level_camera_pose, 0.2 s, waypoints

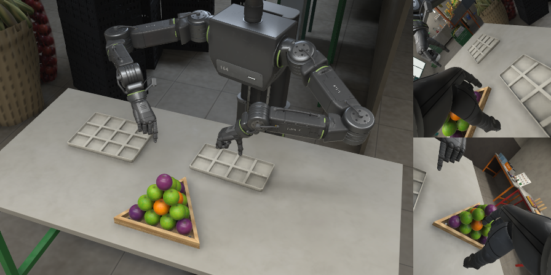R -178 959 1179, -1 100 -1, 50 0 -87, 47, tips 13 -1 105, 13 80 106, 5 37 62, -8 34 56, -18 33 50. L 86 1001 1148, 0 100 0, 91 0 -42, 47, tips 12 2 105, 12 -80 106, 5 -36 62, -8 -34 55, -18 -33 50. Base. Camera 1191, 1 64 77, 100 -1 0
R456740545499600499550500413047t500500500i500500500m500500500r500500500l500500500 L522750537500600500591500458047t500500500i500500500m500500500r500500500l500500500 B500500500

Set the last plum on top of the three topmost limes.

R455740545500600500550500413047m500499500l500500499 Lt500499500r500501499l500500499
